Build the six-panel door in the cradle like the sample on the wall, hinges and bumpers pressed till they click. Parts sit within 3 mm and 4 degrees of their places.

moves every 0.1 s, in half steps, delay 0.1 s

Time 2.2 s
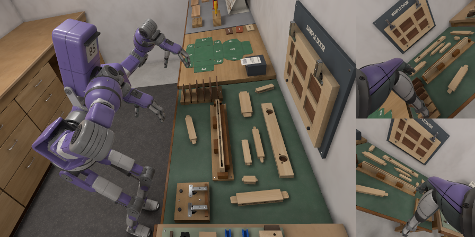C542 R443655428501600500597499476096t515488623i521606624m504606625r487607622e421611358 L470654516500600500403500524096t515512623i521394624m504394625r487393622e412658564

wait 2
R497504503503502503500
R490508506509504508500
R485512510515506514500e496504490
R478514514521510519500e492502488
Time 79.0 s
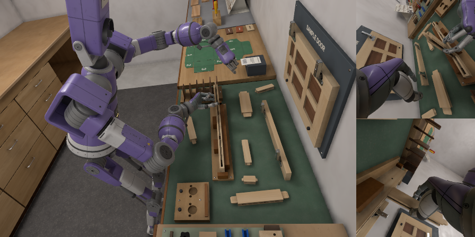C542 R513693483599510496504499600020t515528624i523563625m506563625r490544555e450674388 L538670512538591516471495596019t515477625i515429625m506456575r490460566e449635556

Lt500522501i502480501m498485535
Lt500530499i505473499m497456546
Lt500526497i504477497m500447535
Lt500516497i506485498m502456516
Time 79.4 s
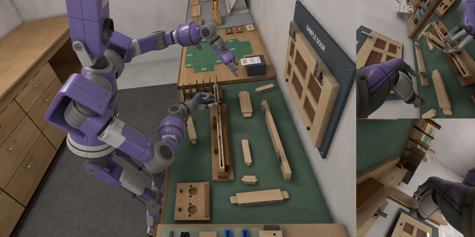C542 R513693483599510496504499600020t515528624i523563625m506563625r490544555e450674388 L538670512538591516471495596070t515502625i519404626m504430619r490460566e449635556

Lm503474502
hold
Lm500495499
Rt502525492 Lt500499500i501501500m499500500
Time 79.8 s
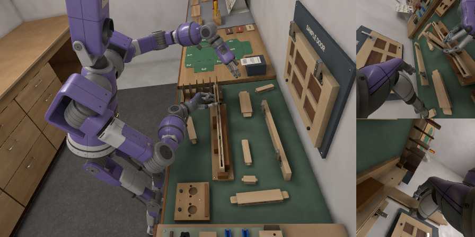C542 R513693483599510496504499600020t515528624i523563625m506563625r490544555e450674388 L538670512538591516471495596096t515512623i523395625m507394625r490460566e449635556

Rt501512497i500493498m500494498 L491500502498496501500t500494501i500506500m500507500
Rt501500500i500501500m500500501 L480500507498490501500t500489501i500511500m500512500
Rt500499500m500501500 L462502514496482501500t500485501i500510500m500512500
Rt500499500i500502500m500502500 L446502520493474504500t500486501i500510500m500512500
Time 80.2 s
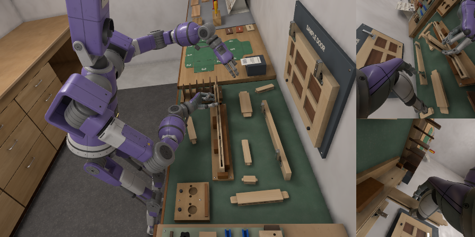C542 R513693483599510496504499600023t515526624i523564625m506564626r490544555e450674388 L535670513537591517466496594085t515504624i523405625m506403625r490460566e447635558

Rt500499500i500502500m500502500 L430502529491468505500t500487500i500512500m500512500
Rt500498500i500503500m500503500 L418502537490460506500t500487500i500511500m500512500
R487498500t500492500i500509500m500509500r500498504 L412506539485458507500t500488500i500511500m500512500
R472496501t500492500i500509500m500510500r500497506 L411508540485460507500t500489500i500512500m500512500
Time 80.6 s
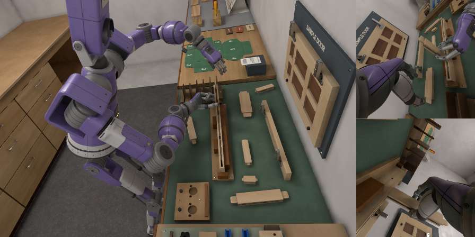C542 R512693483599510496504499600031t514523624i523569625m506569625r490543556e450674388 L517671521527594519439502580051t515485625i523420626m506419625r490460566e427622569

R455496497r500498507 L409510544484458509500t500491500i500512500m500512500
R441494487500498503500t501498500i501503500r500499506 L412512545484458509500t500492500i500506500m500505500
R448490458498498510500m501501500r500499504e488498449 L414518545484458509500t500497500i500503500m500504500e429414495
R468486420497500518500r500500503e499478416 L416524546484458509500t500501500i500502500m500501500
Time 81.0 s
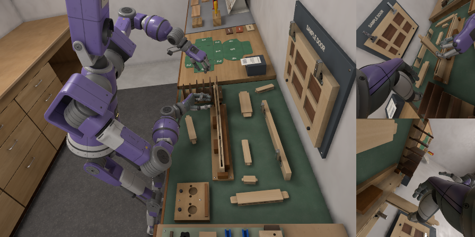C542 R501691478599513497503500600044t515517624i524576626m506576625r490540564e446676382 L496675530516598514418505556031t515476625i523430626m506429625r490460566e409600570

R507486401494504526500e512456410 L422530544485458510500t501493498i500506499m500506499r500500499
R547488401491506532500r500500501e529438420 L423538543484458512500t500499500i500501500m500501500r500501500
R578488416490510535500e543426442 L429550540484458512500t500499500r500501500
R596490430492512536500e549424465 L432560535486458512500r500500501
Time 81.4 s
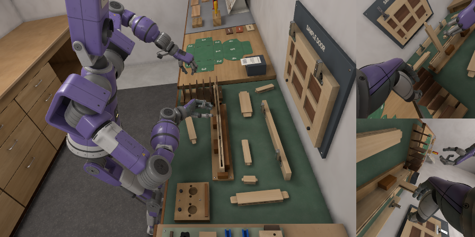C542 R508690458594534492506507600044t515517624i524576626m507576625r490540566e452664365 L479683539506600506404504528027t515474624i523433625m506432625r490460566e397594568

R599490446495512534500e548428482 L444564527489464509500
R592492457499512530500e544438496 L462564514492476507500
R576494472501510523500e535452504 L480554507495486504500
R554496483500508516500 L493542504
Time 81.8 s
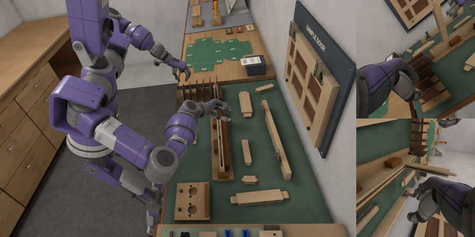C542 R526689449584552484512511599044t515517624i524576626m507576625r490540566e459652363 L471695543501600500400501509028t515475624i523432626m506432625r490460567e392600569

R529498491501504510500 L498526501
R510500496
hold
hold
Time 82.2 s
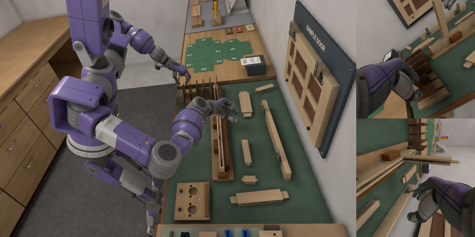C542 R531689447580557482514511598044t515517624i524576626m507576625r490540566e463648363 L470699543501600500400501507028t515475624i523432626m506432625r490460567e393604570

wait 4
R500502500
hold
hold
L498502501t500499500i500501500m500501500
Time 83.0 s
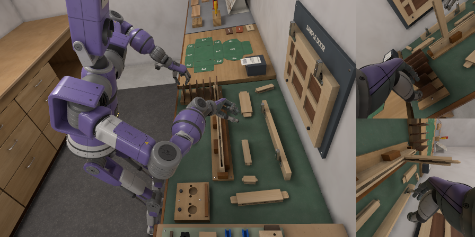C542 R531689447580557482514511598044t515517624i524576626m507576625r490540566e463648364 L470699543500600500400500507028t515475624i523432626m506432625r490460567e393604570

L497516500t500495500i500506500m500505500
L497528500500500503500
L499534498t500495500i500506500m500505500
L500532500t500496500i500506500m500505500
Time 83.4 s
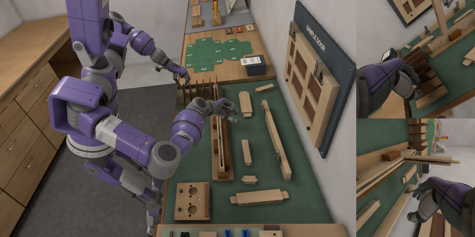C542 R531689447580557482514511598044t515517624i524576626m507576625r490540566e463648364 L469703543499600500400499507019t515470624i523438626m506436625r490460567e394606570

L500518500t500496500i500506500m500505500
Lt500496500i500506500m500505500
Lt500496500i500507500m500505500
Lt500496500i500506499m500505500
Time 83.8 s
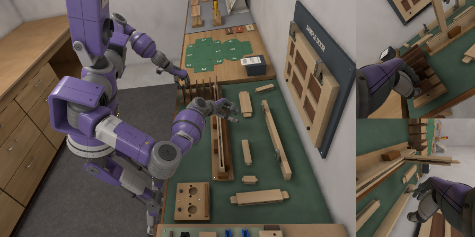C542 R531689447580557482514511598044t515517624i524576626m507576625r490540566e463648364 L469706543499600500400499507008t515466624i524444626m506442625r490460567e396609571

Lt500495500m500505500
Lt500500499i500502499m500505500
Lt500493497i499506498m500502498r500500499
Lt501486495i498509497m500504497r500500497
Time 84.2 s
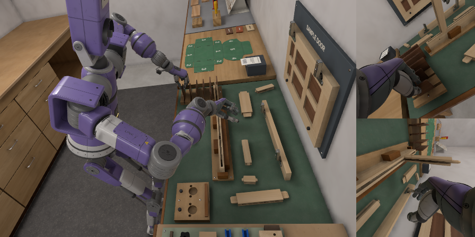C542 R531689447580557482514511598044t515517624i524576626m507576625r490540566e463648364 L469706543499600500400499507003t515466624i524448626m506447626r490460566e396609571

Lt502480493i497510496m500505496
Lt502482494r500500497
L500498500r500500497
L500484500r500500497
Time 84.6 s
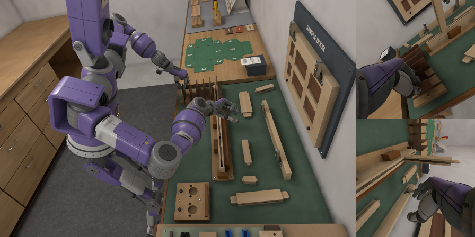C542 R531689447580557482514511598044t515517624i524576626m507576625r490540566e463648364 L470706543499600500400499507001t515464624i524448626m507447624r490460563e396609571

L498464501r500500497
L498440501
R498500501 L500418497m499506497r500499497
L511402488500496503500e481440484
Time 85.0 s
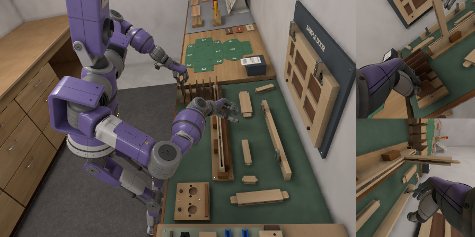C542 R531689447580557482514511598044t515517624i524576626m507576625r490540566e463648364 L469696543499600500400499507001t515463624i524448626m507446625r490460560e393603570

R500500500 L525398473501494504500
L539404453500494506500r500499498
L550416436500494506500
L558420426500494506500
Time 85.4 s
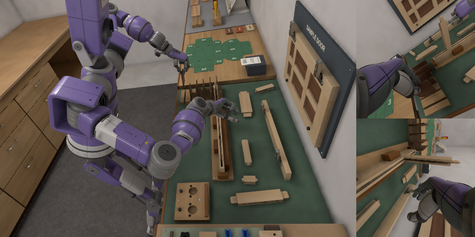C542 R531689447580557482514511598044t515517624i524576626m507576625r490540566e463648364 L475675536496600500400496503001t515463624i524448626m506446625r490458557e392593567

L558420426r500499499
L556422428500502497500
L556424428500504494500
L557424425499504493500
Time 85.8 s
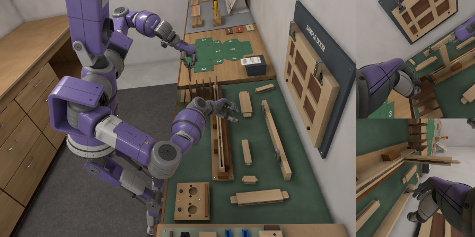C542 R531689447580557482514511598044t515517624i524576626m507576625r490540566e463648364 L489656517496600500400496503001t515463624i524448626m506446625r490457556e413607571

L558428423499506490500
L564434424499506490500e638572460
L568442423499506490500e636554446
L569462430e620534436
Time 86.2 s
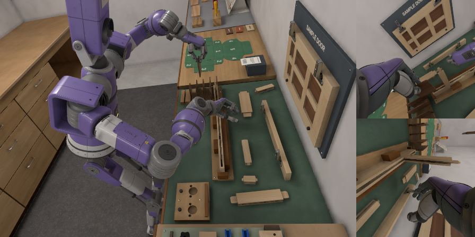C542 R531689447580557482514511598044t515517624i524576626m507576625r490540566e463648364 L503642501503600499400503507001t515463624i524448626m506446625r490457556e441622564

L568484441500500497500e595524439
L555506466
L535522488
L516516500t504483494
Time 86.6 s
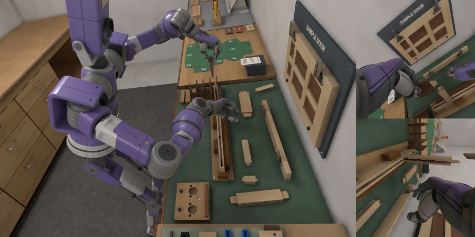C542 R531689447580557482514511598044t515517624i524576626m507576625r490540566e462648364 L514641493503600500400503507001t515463624i524448626m506446625r490457556e455626555

L503506500
hold
hold
hold
L500500500500498500500
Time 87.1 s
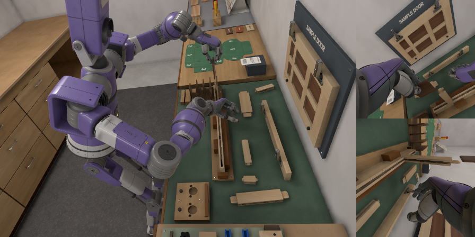C542 R531689447580557482514511598044t515517624i524576626m507576625r490540566e462648364 L515642493504600500400504507001t515463624i524448626m506446625r490457556e455627554

L502500499500492503500
L502502496500486506500
L500506497501488504500
L500510500
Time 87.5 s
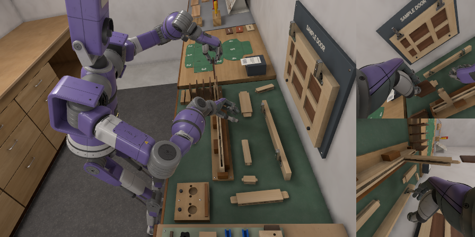C542 R531689447580557482514511598044t515517624i524576626m507576625r490540566e462648364 L515643492502600500400502501001t515463624i524448626m506446625r490457556e457627553

L500512500500500500500
L500512500
L500512500
L500512500
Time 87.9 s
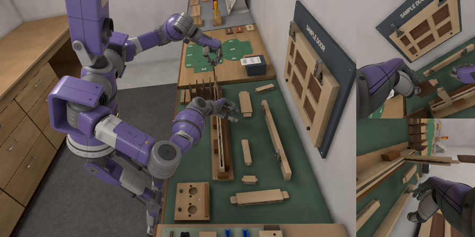C542 R531689447580557482514511598044t515517624i524576626m507576625r490540566e462648364 L515645492501600500400501499001t515463624i524448626m506446625r490457556e457628553

L500512500
L500510500
L500510500
L500510500
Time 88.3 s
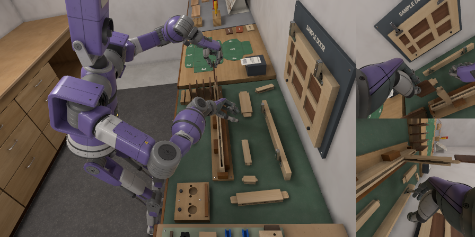C542 R531689447580557482514511598044t515517624i524576626m507576625r490540566e462648364 L515648492501600500400501499001t515463624i524448626m506446625r490457556e456629553

L500512500
L500512500
L500512500
L500510500
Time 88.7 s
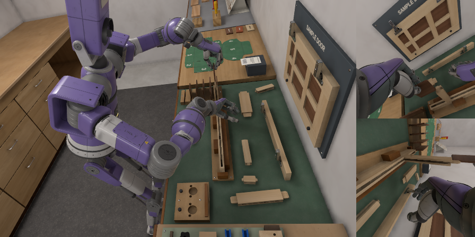C542 R531689447580557482514511598044t515517624i524576626m507576625r490540566e462648364 L515650492501600500400501499001t515463624i524448626m506446625r490457556e455630554

L500510500
L500512500
L500510500
L500506500
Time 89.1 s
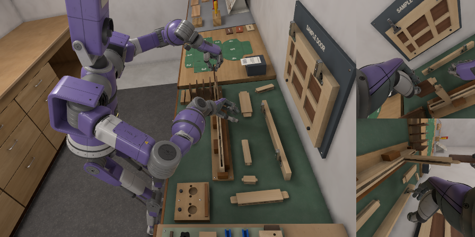C542 R531689447580557482514511598044t515517624i524576626m507576625r490540566e462648364 L515652492501600500400501499001t515463624i524448626m506446625r490457556e455631554

hold
hold
hold
hold
L500516503
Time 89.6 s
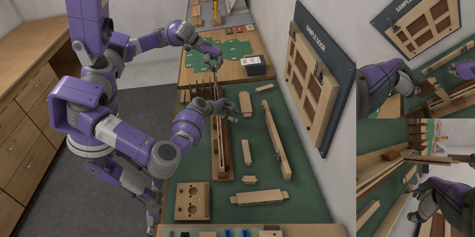C542 R531689447580557482514511598044t515517624i524576626m507576625r490540566e462648364 L515653492501600500400501499001t515463624i524448626m506446625r490457556e454631554

L500536503
L500556503
L500566500
L500572500
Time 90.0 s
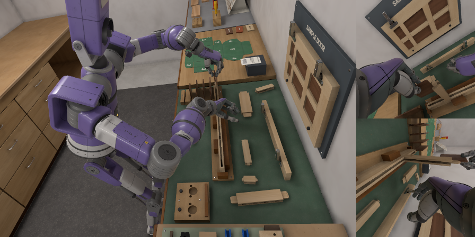C542 R531689447580557482514511598044t515517624i524576626m507576625r490540566e462648364 L515662493501600500400501499001t515463624i524448626m506446625r490457556e452634555

L500570500
L500572500e487518503
L500570500
L500568500
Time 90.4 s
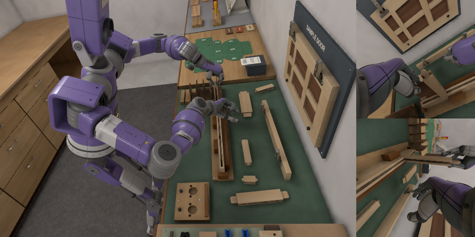C542 R531689447580557482514511598044t515517624i524576626m507576625r490540566e463648364 L515678493501600500400501499001t515463624i524448626m506446625r490457556e449639555

L500562500
L498550501
L499532498
L499514498
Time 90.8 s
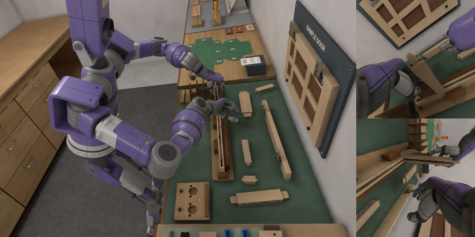C542 R531689447580557482514511598044t515517624i524576626m507576625r490540566e463648364 L515691493501600500400501499001t515463624i524448626m506446625r490457556e446644555

L500504500
hold
L500500500
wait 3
L500502500498500501500t505483494
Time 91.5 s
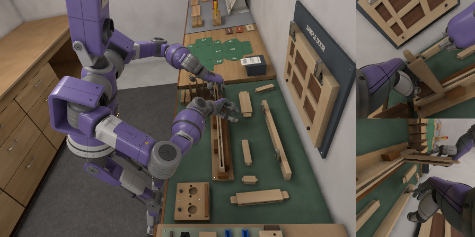C542 R531689447580557482514511598044t515517624i524576626m507576625r490540566e463648364 L515691493501600500400501499001t515463624i524448626m506446625r490457556e446644555

L500506500
L501508502
L500510500
L500512500
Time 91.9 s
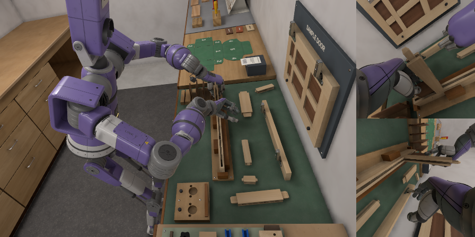C542 R531689447580557482514511598044t515517624i524576626m507576625r490540566e463648364 L515693493501600499400501499001t516463624i524448626m506446625r490457556e446644555

L502512499
L500512500
L500508500
L498506501500498500500
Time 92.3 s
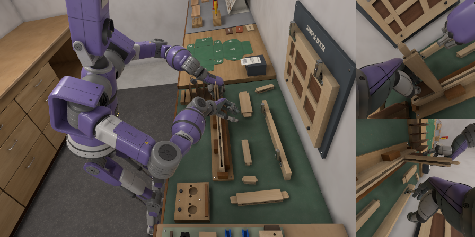C542 R531689447580557482514511598044t515517624i524576626m507576625r490540566e463648364 L516695493501600499400501500001t516463624i524448626m506446625r490457556e446645555

hold
L500500500500500500500
hold
hold
hold
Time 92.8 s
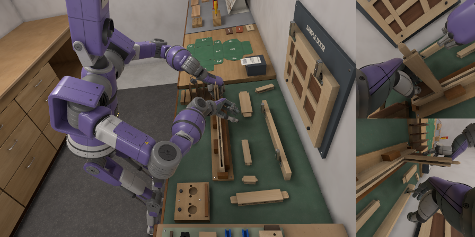C542 R531689447580557482514511598044t515517624i524576626m507576625r490540566e463648364 L515695492501600499400501499001t516463624i524448626m506446625r490457556e446645555

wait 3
Rt500499500i500502500m500499499
Rt500492501i498510501m499487493
Rt500482501i495520501m498472476
Rt500475499i493524499m499472462
Rt500479498i494519497m501483460
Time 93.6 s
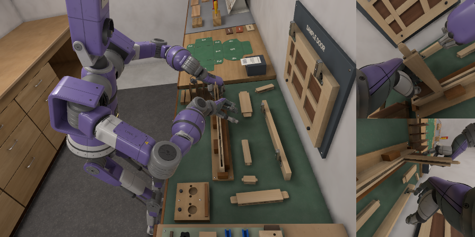C542 R531689447580557482514511598053t515505626i521592627m505554609r490540566e463648364 L515695492501600499400501499001t516463624i524448626m506446625r490457556e446645555

Ri496510497m501494477
Rm501499489
Rm500499495
Rt500503501i500499500 Lt504484494m499505497
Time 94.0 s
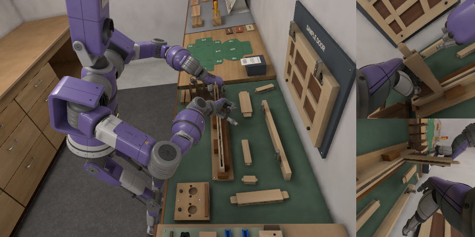C542 R531689447580557482514511598071t515488623i515606624m506544576r490540566e463648364 L515695492501600499400501499001t516463624i524448626m506446625r490457556e446645555

R501500492498502504500t500510501i500494502 Lt502492498i499505499m500503499
R502498475495504512500t500515501i500489502 Lt500501500i500499500m501500500
R502498448494508524500t500512500i500485501 Lm500499500
R505500420495512534500t500510500i500488500 Lt500502500i500498500m500498500
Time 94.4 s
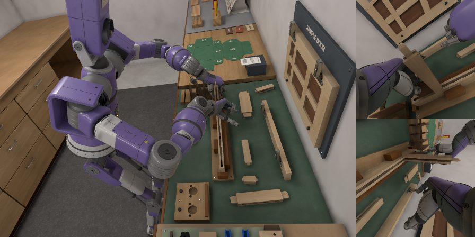C542 R531689443576561479515515598055t515501625i516597626m506543574r490540566e463646363 L516695493501600499400501499003t515465624i524448626m507446625r490457556e446645555

R505504398499510538500t500511500i500491499 Lt500501500i501494501m500497500
R503506384504506539500t500507500i500490500 Lt501502500i500494500m500496500
R500516381512502535500t500506500i500495500 L500490500t500508499i500488498m500491500r500502504
R497526381518500530500t500499500i500499500 L500474500t500507500i500487498r500501505
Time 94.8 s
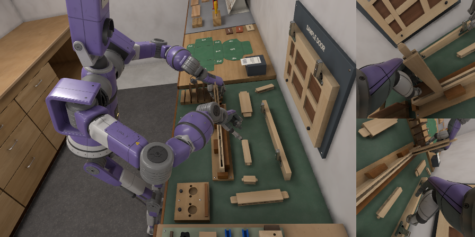C542 R531692417553581477515518597036t515512624i516582626m506543574r490540566e458634348 L515694493501600499400501499012t516469624i523444626m507440625r490458556e446645555

R494540386521500524500t500507500i500493500m500500499r500500499 L500464500t500503500i500490499r500500506
R489552393522500516500t500501500i500497500m500501500r501500500 L500464500i500496500r500501506
R489564404519500510500t500506499i500493499m500500499 L501474502t500499500
R488570425515500503500t500499500i499502500m500500501r500500501e464532483 L500490500i500501500r500501503
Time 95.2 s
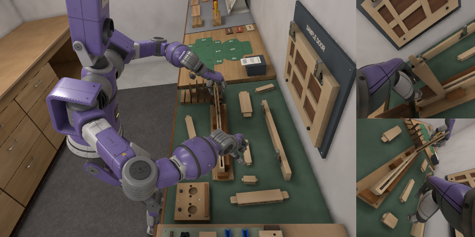C542 R529701396542590489514506599031t515515625i516578625m506544574r490540566e450635340 L516687493501600499400501499023t515472624i524434625m507435625r490459563e446643555

R489566454510502499500 L500498500r500500502
R494552481t500497500
R499530498i500501500
R501514502
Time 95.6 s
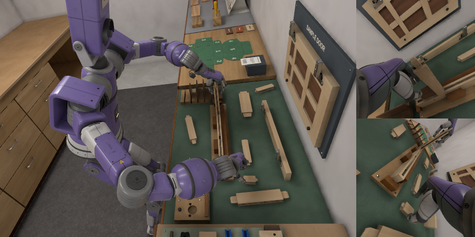C542 R528714388542591494515500599032t515514624i515580626m506543575r490540566e444641338 L515687493501600499400501499022t515472624i524435625m507435625r490459566e447643555

hold
hold
hold
R500508500500498500500t500504500i500497500
R503520500t500505500i500495500
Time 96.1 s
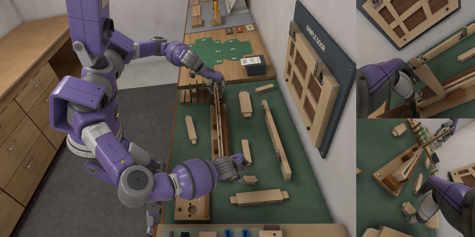C542 R528715388542591494514500599033t515514624i515580625m506543575r490540566e444642339 L516687493501600499400501499022t515472624i524435625m507435625r490459566e447643555

R504534502t500505500i500495500
R506538500t500504500i500495500
R507532499t500504500i500495500
R507524499i500495500
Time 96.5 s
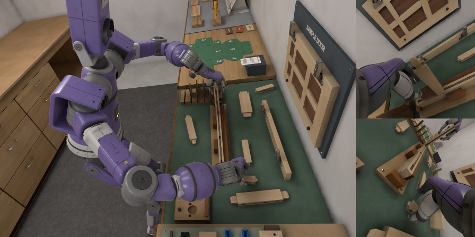C542 R529722388542591494514500599024t515519624i515574625m506543575r490540566e445646342 L516687493501600499400501499022t515472624i524435625m507435625r490459566e447643555

R504510499t500504500i500495500
Rt500504500i500494500
R500500500t500504500i500494500
Rt500504500i500494500
